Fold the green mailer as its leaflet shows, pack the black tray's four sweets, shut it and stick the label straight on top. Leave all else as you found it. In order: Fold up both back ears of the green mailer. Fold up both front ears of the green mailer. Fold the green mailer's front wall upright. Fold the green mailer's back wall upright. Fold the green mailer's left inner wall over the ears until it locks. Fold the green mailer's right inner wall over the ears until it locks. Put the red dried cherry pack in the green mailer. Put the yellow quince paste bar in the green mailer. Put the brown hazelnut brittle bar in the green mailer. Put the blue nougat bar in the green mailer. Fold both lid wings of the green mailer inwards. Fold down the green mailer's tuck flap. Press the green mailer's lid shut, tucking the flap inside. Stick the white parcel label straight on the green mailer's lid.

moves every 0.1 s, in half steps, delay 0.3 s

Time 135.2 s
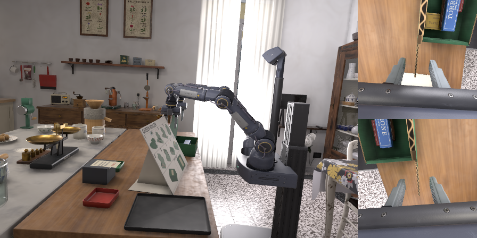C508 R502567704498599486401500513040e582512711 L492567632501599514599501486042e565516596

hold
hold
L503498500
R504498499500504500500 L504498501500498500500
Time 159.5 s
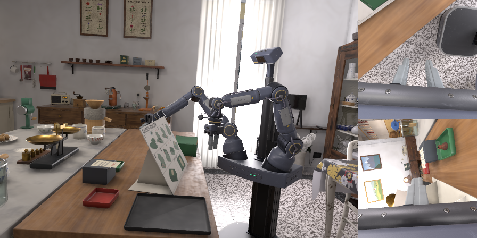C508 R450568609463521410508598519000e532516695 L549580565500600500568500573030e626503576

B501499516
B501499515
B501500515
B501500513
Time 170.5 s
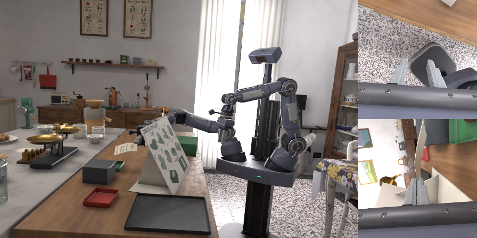C508 R450579569483521404504598521000e506555688 L561574579489599495479503598036e643496592

B493501466
L504498504500500500500 B491501456
B490501448
B488502439
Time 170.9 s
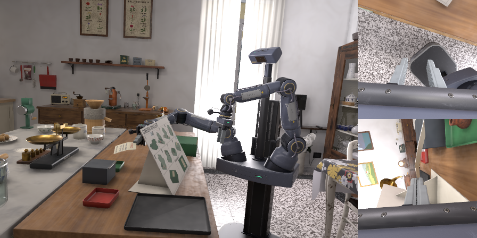C508 R447579578478521405505598520000e510555698 L558574584489599495483503599036e640496593

L503498500 B487502433
B486502427
R503498500 B485502423
B484503422
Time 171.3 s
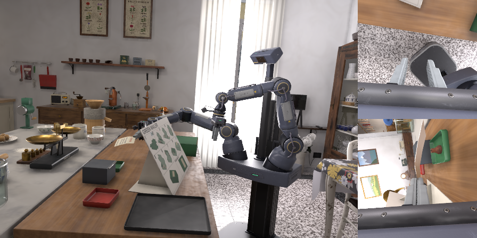C508 R441579614463521410508598519000e524555723 L552574601489599497500503600036e634496597

B484503423
B485502426
B486502428
B487502434
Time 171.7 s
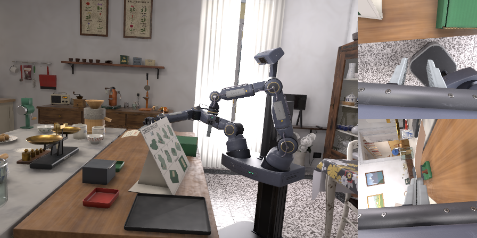C508 R443579665443521421512598517000e549555751 L548574627489599500523503597036e627496603

B489502441
B490502449
B492501459
B494500470
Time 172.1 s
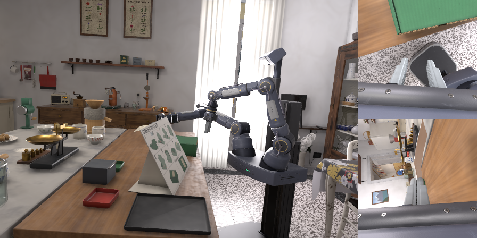C508 R455579709427521434516598514000e576555771 L550574650489599502543503590036e621496610

B496500481
B499501493
hold
hold
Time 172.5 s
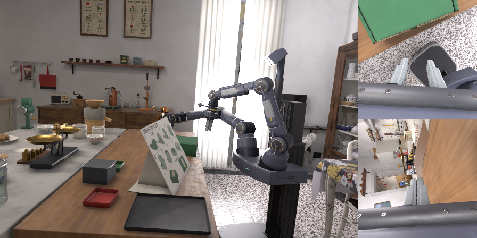C508 R466579732420521443517598512000e590556778 L553574662489599504553503585036e620496614

hold
hold
R540496463500490500500
R576496429500482500500
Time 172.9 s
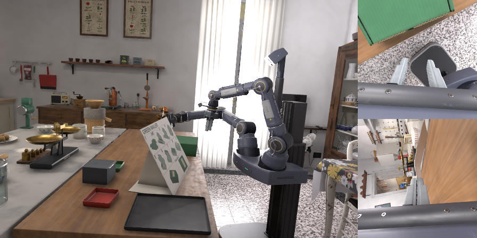C508 R466579733420521444517598512000e590556778 L553574662489599504554503584036e619496614

R593494418500478500500 L503498497
R592496419500478500500
R590496418500478500500
R589496419500478500500 L493500499500498500500
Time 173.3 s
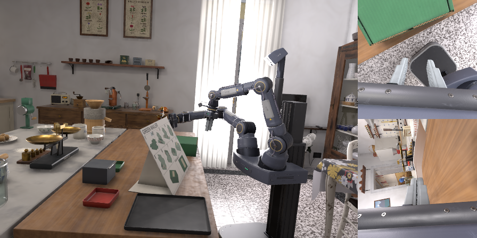C508 R477579723425521437516598513000e597554780 L553574662489599504554503584036e620496613

R592496419501476501500 L453498499501486501500
R590496421500476500500 L411496499503472503500
R589496422500478500500 L393498500504466504500
R592496419499478501500 L388496499503466506500
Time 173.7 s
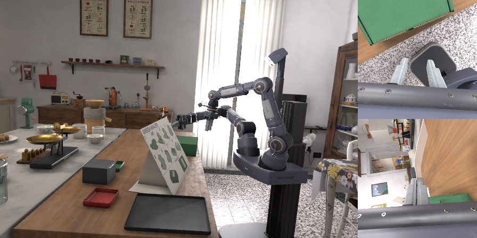C508 R496578706436521426514598516000e604552782 L551574662489599504552503585036e617497615

R595496419499478501500 L390494497503466506500
R590496424500478500500 L391496499504466504500
R575496436500480500500 L412498500504472504500
R557496452500486500500 L435498500503480506500
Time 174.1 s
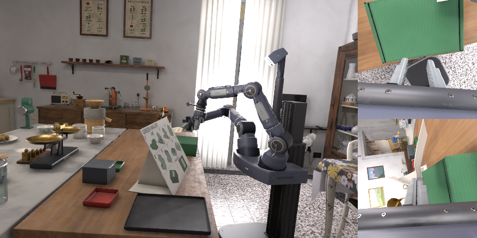C508 R516578689449521416510598518000e608551783 L527573662486599502529502596036e602508624

R531498475500492500500 L467496499501490504500
R513498490 L490496499
hold
hold
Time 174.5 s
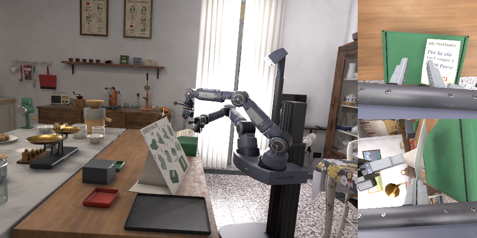C508 R530577677460521411508598519000e608550783 L509573662483599502511500599036e591519629

hold
hold
hold
R500500500
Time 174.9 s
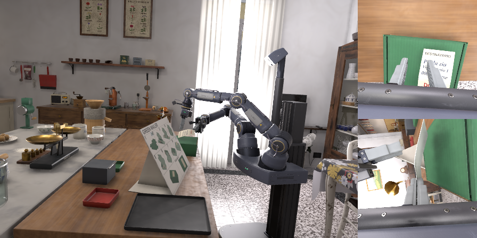C508 R530577676460521411508598519000e608550783 L509573662482598502511500599036e591519629

hold
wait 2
R504504487
R504510479500502500500 L501500501
R503512483 L496510516
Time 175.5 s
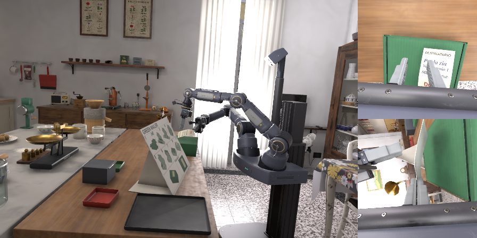C508 R530577677460521411508598519000e608550783 L509573662482598502511500599036e591519629

R504514496 L492520531
R504518504 L492524540
R504520507 L492526540
R503522508 L490530533
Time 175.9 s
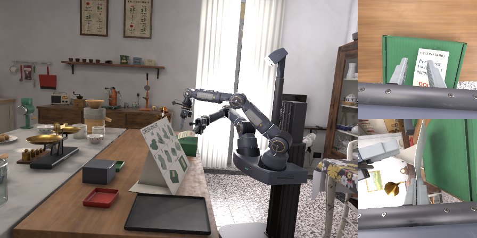C508 R530580674460521411508598519000e605553783 L508575665483598502511500599036e589522632

R503524508 L492536525500502500500
R503522506 L497534514
R504516501 L501526501
R504508499 L504514499
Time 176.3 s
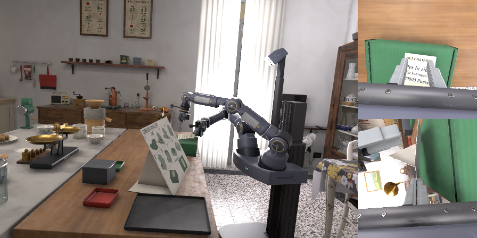C508 R530585676460521411508598519000e606557784 L505581673483598502511500599036e585531637

L503502497
hold
R501498499
hold
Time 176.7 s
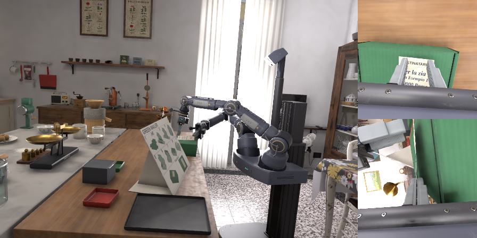C508 R531588676460521411508598519000e606559785 L505586674483598502511500599036e585531637

hold
L504512499
L504526499
L501528499
R503498500500500500510 L501522499
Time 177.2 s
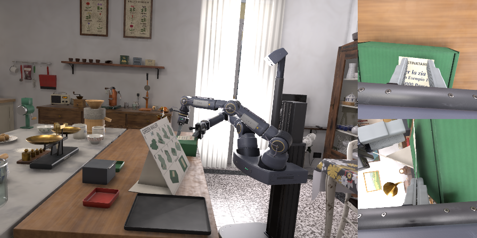C508 R530588676460521411508598519000e606559785 L505587674483598502511500599036e585531637

R503498500500500500509
L504502499
hold
R503498500
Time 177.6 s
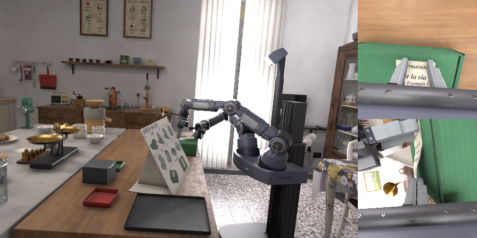C508 R530588677460521411509598519000e606559785 L505592674483598502511500599036e585531637

R507494510
R513490524
R520484534
R523480542
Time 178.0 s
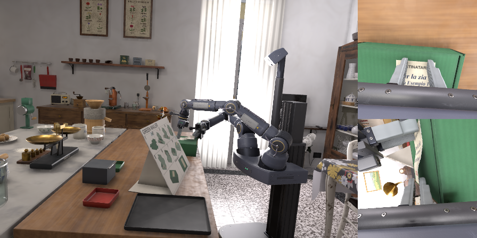C508 R531588678460521411509598519008e608559785 L505592674483598502511500599036e585531637

R520476554e562490506 L503492497
R514470565e566490504 L510484496
R514466568 L542484494
R514464565 L572494490
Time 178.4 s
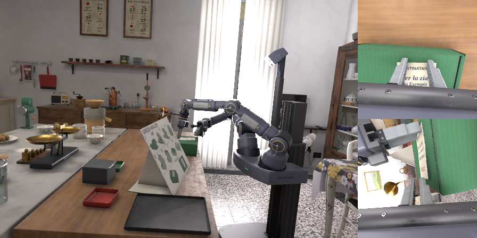C508 R535584687460521411509598519008e619556786 L505592674483599502511500599036e585531637

R511466551 L559506491
R504472535 L525516494
R500482520 L506516497
hold
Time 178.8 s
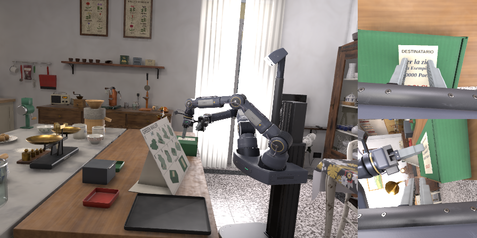C508 R537577701460521411509598519008e631552785 L515590673482598502512500599036e593519634

L504492499
L510482499
L540482494
L572494490
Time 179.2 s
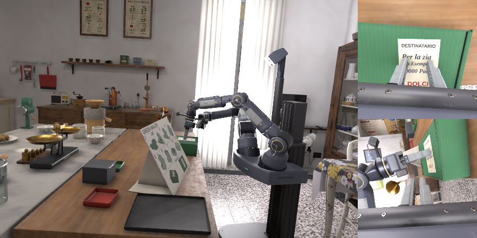C508 R537575704460521411509598519008e633551785 L516592673483598502511500599036e593518634

L559506491
L527518496
L506516497
hold
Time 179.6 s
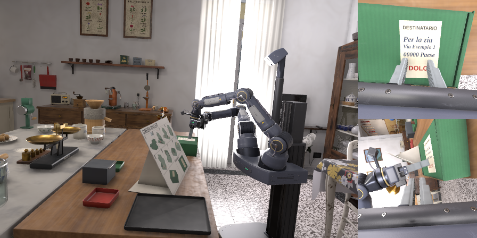C508 R537574704460521411509598519008e633551785 L527591672482598502512500599036e601510631

hold
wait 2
R501498499501500501540 L503484500
R501498499501500501540 L500464497500500500524
R504498499500500500540 L493440487
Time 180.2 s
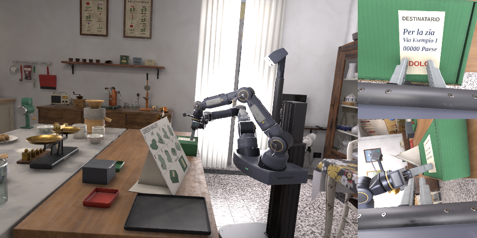C508 R537575704460521411509598519008e633551785 L527593672483598502511500599036e601510631

R504498499500500500540 L484428470
R503498497500500500532 L480436446
L476450425
L475460418
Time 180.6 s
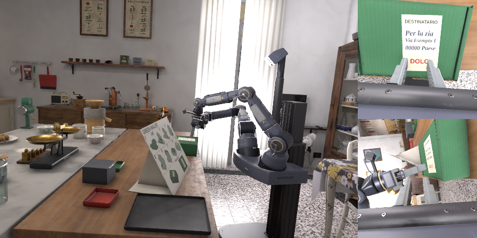C508 R537575704460521411509598519035e633551785 L526584670483598502511500599037e602509629

L476464419
L479470431
L484478448
L494488472
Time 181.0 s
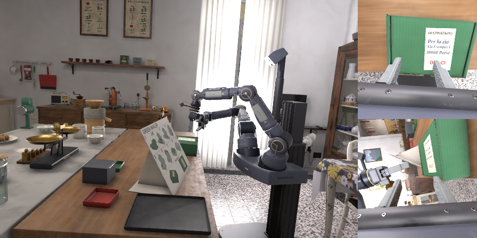C508 R537575704460521411509598519059e633551785 L520573654483598502511500599060e601507619

hold
hold
L503498500
hold
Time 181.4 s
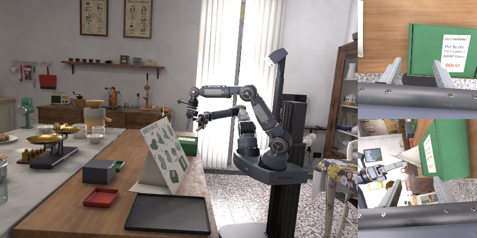C508 R537575704460521411509598519059e633551785 L517569645483598502512500599060e601507616

hold
hold
hold
hold
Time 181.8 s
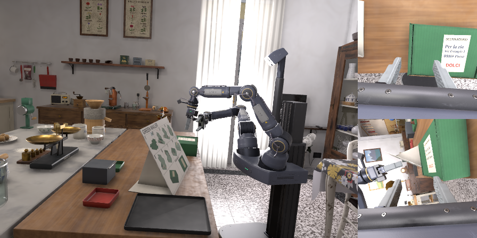C508 R537575704460521411509598519059e633551785 L517569645483598502511500599060e601507616

hold
hold
hold
hold
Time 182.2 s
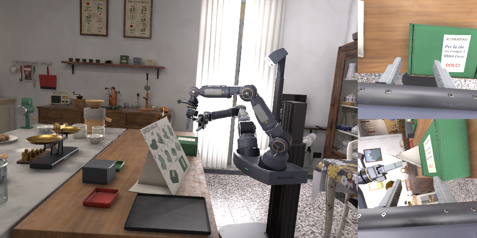C508 R537575704460521411509598519059e633551785 L517569645483598502511500599060e601507616

hold
hold
hold
hold
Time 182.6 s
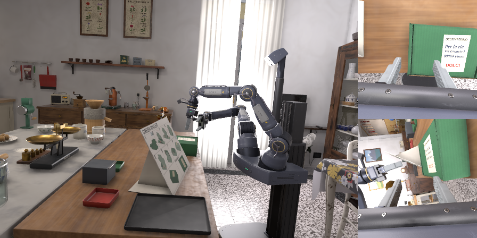C508 R537575704460521411509598519059e633551785 L517569645483598502511500599060e601507616

done
